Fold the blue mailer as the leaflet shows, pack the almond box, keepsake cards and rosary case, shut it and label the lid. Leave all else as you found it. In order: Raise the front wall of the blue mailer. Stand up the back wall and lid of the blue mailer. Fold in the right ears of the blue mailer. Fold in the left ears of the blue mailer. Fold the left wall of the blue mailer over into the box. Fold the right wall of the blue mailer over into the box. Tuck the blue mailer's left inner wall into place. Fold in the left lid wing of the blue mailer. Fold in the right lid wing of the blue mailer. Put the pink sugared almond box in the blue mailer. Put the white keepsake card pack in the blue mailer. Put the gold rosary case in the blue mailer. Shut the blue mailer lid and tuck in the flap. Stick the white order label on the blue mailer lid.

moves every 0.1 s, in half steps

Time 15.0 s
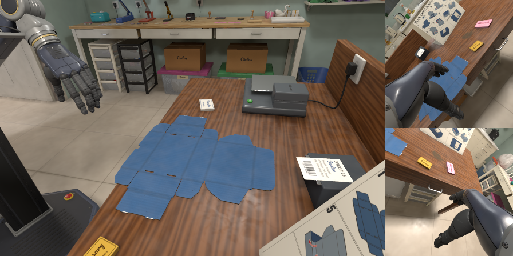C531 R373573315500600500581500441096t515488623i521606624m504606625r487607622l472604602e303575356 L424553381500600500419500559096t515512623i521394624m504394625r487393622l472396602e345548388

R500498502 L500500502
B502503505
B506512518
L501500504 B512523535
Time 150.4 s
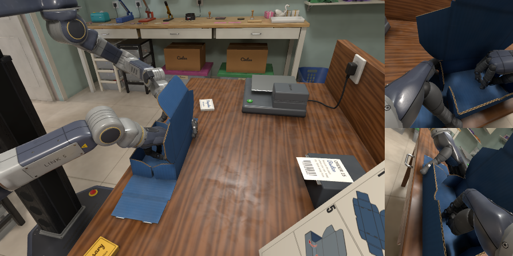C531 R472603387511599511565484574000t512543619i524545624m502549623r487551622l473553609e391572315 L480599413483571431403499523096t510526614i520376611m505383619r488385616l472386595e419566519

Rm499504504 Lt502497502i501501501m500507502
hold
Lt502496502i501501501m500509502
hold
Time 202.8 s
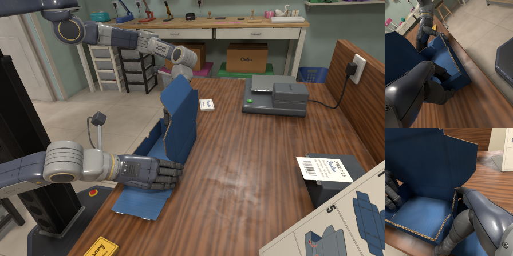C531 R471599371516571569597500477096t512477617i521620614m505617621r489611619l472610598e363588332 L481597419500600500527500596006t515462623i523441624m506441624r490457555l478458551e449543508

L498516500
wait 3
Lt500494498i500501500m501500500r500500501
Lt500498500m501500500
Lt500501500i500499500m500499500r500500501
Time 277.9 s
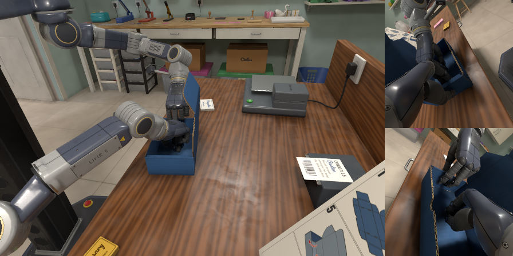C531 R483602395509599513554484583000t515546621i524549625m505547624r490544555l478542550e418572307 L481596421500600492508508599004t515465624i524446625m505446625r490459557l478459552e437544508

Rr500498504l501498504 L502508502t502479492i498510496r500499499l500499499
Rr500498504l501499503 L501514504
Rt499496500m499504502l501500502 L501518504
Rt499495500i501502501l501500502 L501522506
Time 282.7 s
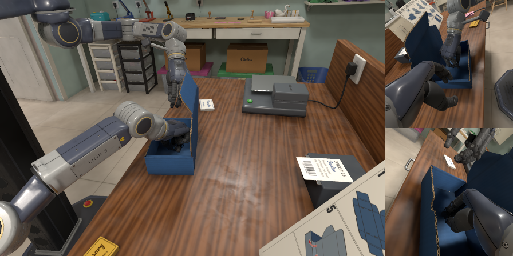C531 R483602395509599513553484583000t515545620i524548625m504547624r490542558l478541553e417572307 L480578431479597488462503592040t515481624i524425625m506426625r490460566l478461560e430532517

Ri502503501m500504502r500500502 L509498516485476516500
L512500514481476515500
Rt498496501i502504501m499504502r500500501l500500501 L510502514481476513500
L510502514481476513500
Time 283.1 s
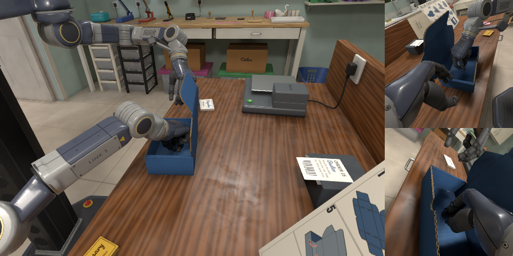C531 R483602395509599513553484583000t514545620i524548625m504547623r490542560l478541554e417572307 L482577434472591471445510583040t515481624i524425625m506426625r490460566l478461560e424538519

L510502514481478515500e479520504
Rm499505503 L510502512481478515500
L510502512479476515500
Rt499496500 L510502514479476513500
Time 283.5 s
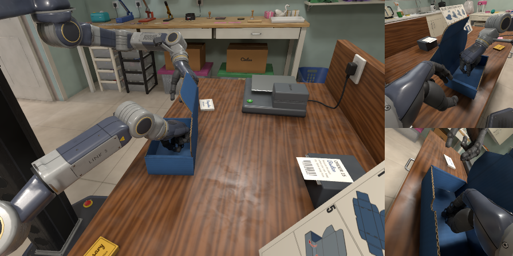C531 R483603395509599513553484583000t514544620i524547625m504547623r490542560l478541555e417572307 L485578436469582452429514569040t515481624i524425625m506426625r490460566l478461560e419543520

L510502512481478513500
Ri503506502 L510502512481478515500
Rt499496501m499506504 L510502514481476515500
L508504512481476513500e474520499
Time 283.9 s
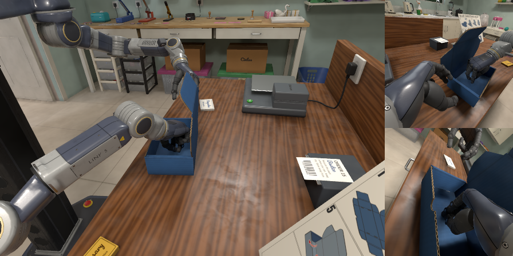C531 R483602395509599513554484583000t514542620i525548625m504548624r490542560l478541555e417571307 L487578439471570435417515553040t515481624i524425625m506426625r490460566l478461560e413550520

L508504512481476513500
L508502514481476515500
Ri502504501 L508502512479478515500
L508504512479478513500
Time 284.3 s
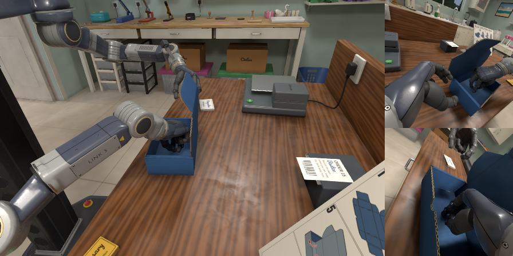C531 R482602395509599513554484583000t514541620i525549625m504548624r490542560l478541555e417571307 L489578441477556420407511535040t515481624i524425625m506426625r490460566l478461560e406555519

Ri501503501m499505503 L508504512481476513500
Rt499499501i501502501 L508502512481476515500
Ri500501501 L508504512481478515500e476514496
Rm500504502 L508504512481478515500e476512496
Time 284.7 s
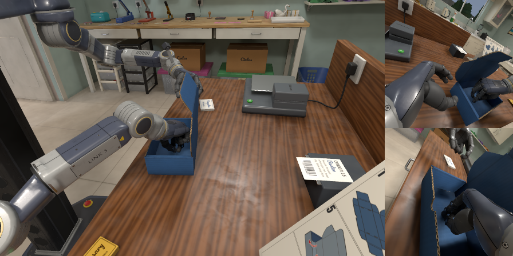C531 R482602395509599513553484583000t514541621i525549625m504548624r490542560l478541555e417571307 L492578443486541410401504517040t515481624i524425625m506426625r490460566l478461560e400559518

L506502509481478513500e474514495
Rt499500500i500501500 L503502505488486508500e484508497
hold
hold
hold
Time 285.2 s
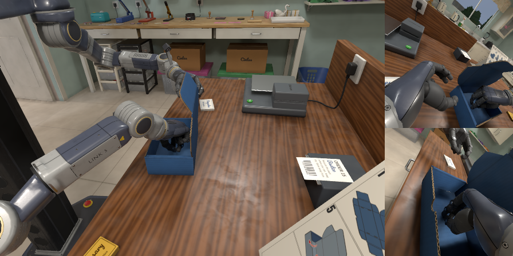C531 R482602395509599513553484583000t514541621i524549625m504548624r490542560l478541555e418571307 L493578444492534406400500508040t515481624i524425625m506426625r490460566l478461560e396561518

Ri500500501m500503502
hold
hold
hold
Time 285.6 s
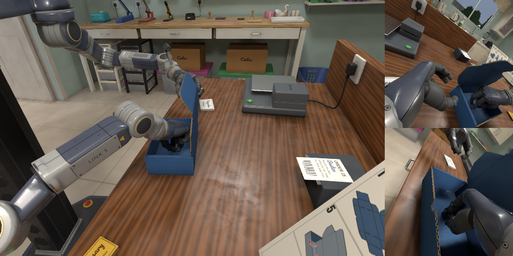C531 R482602395509599513553484583000t514541621i524548625m504549624r490542560l478541555e418572307 L493578444492534406400500508040t515481624i524425625m506426625r490460566l478461560e397561518

Rt500511497i498496498m500497499
Rt502522492i497491495m500492496r500500499 Lt500503501i500496502m500498501r500500501
Rt503526489i496488494m500489494r500501498l500500498 Lt500513501i499487502m500490501r500501514l501502505
Rt504524489r500501497l500501498 Lt500523500i498476500m499480501r498489539l501500525
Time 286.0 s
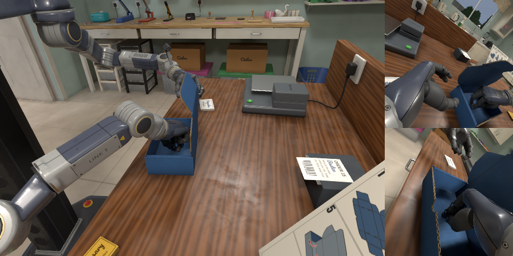C531 R482603396509599513553484583000t514547621i522546624m506548623r490542559l478541554e418572308 L493578444492534406400500508057t515489625i524415627m506419626r490462576l479463564e397561518

Rt504522489l501501498 Lt500525499i497477498m498478501r497460552l497476545
Ri497489494r499501498l500501498 Lt500519498m498479499r496435537l492441537
Rt503522488i498489494m496490495 L500500498i499493498r500453515l493439514
Ri498491495 Lr501473500
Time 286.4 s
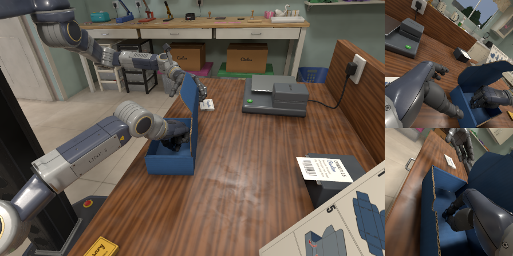C531 R482603396510599512553484583000t514546621i521547624m508548623r489543556l478542551e418571308 L493578444492534406400500508096t515511623i521395625m504395626r487401623l472403606e397561518

Rt503521488m497491495r500500499 Lr501490498l500486494
Rm496492496
Rt502516490i497496498m495494497r500501498l500501499 L509500497t500490501i500505501m500505499r500503499l500502501
Rt501506495i499500500m498497499r500501498l500501498 L545504490t500483501i500512501m500512499r500512500l500508504
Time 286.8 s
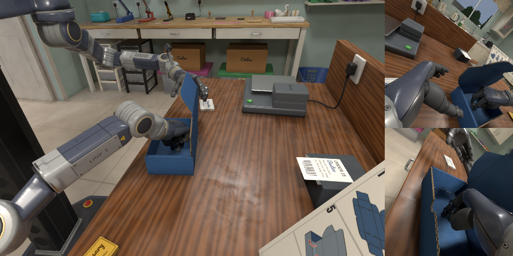C531 R482603396509599513553484583000t515555616i525545623m503544622r490544555l477543550e418572308 L495578444492534406400500508093t515506624i521398625m504397625r488397622l472398604e398561517

Rt500491503i500504502m501505503r500501498 L579508480t500484501i500513501m500512500r500512500
Rt499486505i502506502m501508504 L587510471t500487500i500511500m500513500r500512500e587498479
Rr500499502l501499502 L577508467t500493500i500511500m500513500r500512500l500508503e577494479
Ri502506502r500498504l501498504 L555502463t500493500i500511500m500512500r500512500l500513503
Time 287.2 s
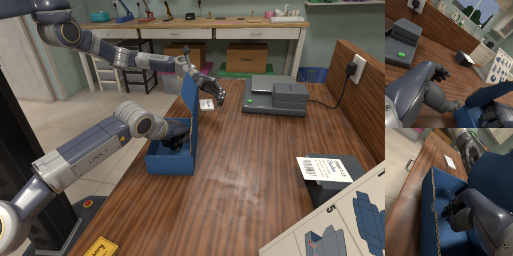C531 R482603396509599513553484583000t516552616i525546624m504546623r490543555l478542550e418572308 L513580437492534406400500509061t515490624i521415626m504415625r488414622l472408608e415561513

Rt498488504i502505502m500506503r500498504l501498504 L534500457t500494500i500501500m500500501r500505500l500509502
Ri503506503r500499503 L509500459t501483499i500504500m500501500r500502500l500505500
Rr500500502l501499502 L490500464t500497500i500502500m500502500r500502500l500503500
Rt497488503 L475500471t500491499i500509499m500507499
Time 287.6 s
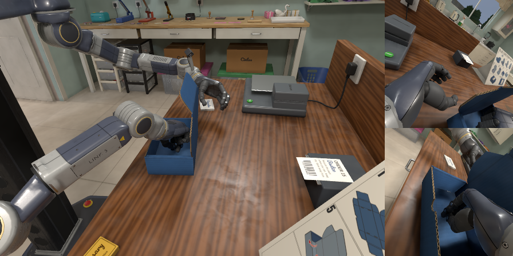C531 R482602395509599513553484583000t515551616i525546624m505546623r490542560l479540554e418572307 L513580429492534406400500508046t516480624i521420626m504418625r488419622l472417609e421561510

Rr500500501 L465502481500498500500t499507501i500502500m500503500
Rt497488503i504507502 L459504489e471498513
L456504486t500509500
L460504476t501506500i500499500
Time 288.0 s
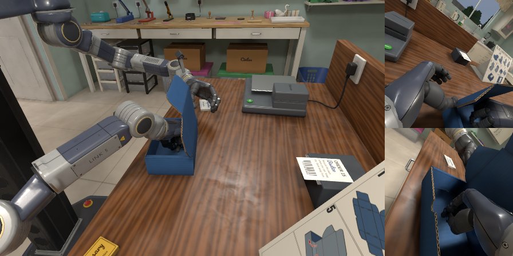C531 R482602396509599513553484583000t515549615i525545624m505546623r490542560l479540555e418571307 L505581426493534406400500507046t514482624i521421626m504421625r488420622l472418609e414562513

Rt496489504 L465504467t501507500
L475502459t502508501
L484500452
Rt496490504 L497496451t503508500
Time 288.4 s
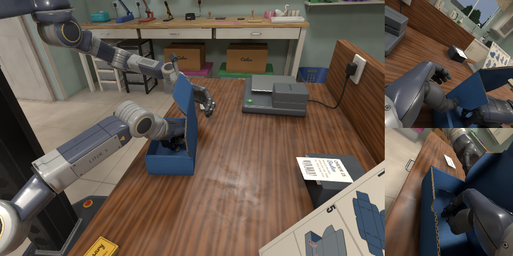C531 R482602396509599513553484583000t515549615i525545624m505546623r490542560l479540555e418571308 L501581418493534406400500508053t514488625i521421626m504421625r488420622l472418609e414562513

L506494456
L505496472
Lt502499500
Lt502498501
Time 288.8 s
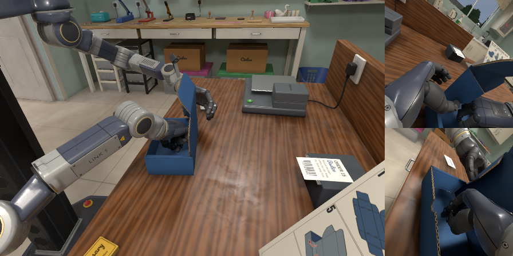C531 R482602396509599513553484583000t515549615i525546624m505546623r490542560l479540555e418571308 L502581414493534406400500508056t515491624i521421626m504421625r488420622l472418609e418560512

Lt502497501
Lt501499500i500505500m500505500r500505500l501505500
Lt500499500
L499498496i500505500m500505500r500505500l500505500
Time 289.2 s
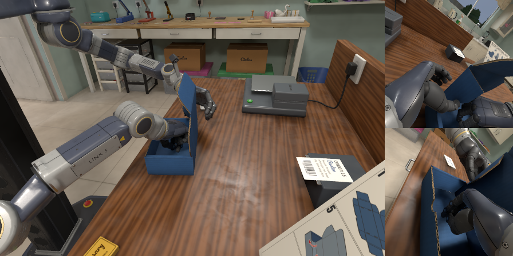C531 R482602396509599513553484583000t515549615i525546624m505546623r490542560l479540555e418571307 L502581414493534406400500508050t515490624i521425626m504425625r488424622l473423609e418560512

L499498494i500506500m500505500r500505500l500505500
L499500494i500506500m500505500r500505500l500505500
L499500496i500506500m500505500r500505500l500505500
L497500495i500506500m500505500r500505500l500505500
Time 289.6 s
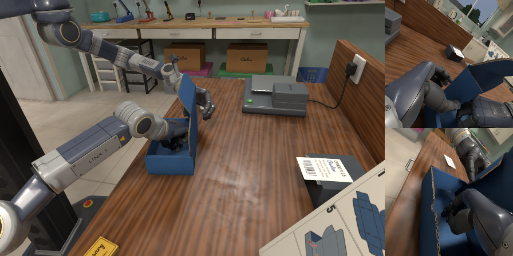C531 R482602396509599513553484583000t515549615i525546624m505546623r490542560l479540555e418571307 L501580413493534406400500508044t514490624i521433626m504431625r488431622l472429609e419560512

L499500496i500506500m500505500r500505500l500505500
L499500496i500506500m500505500r500505500l500505500
L499500494i500506500m500505500r500505500l500505500
Li500506500m500505500r500505500l500505500
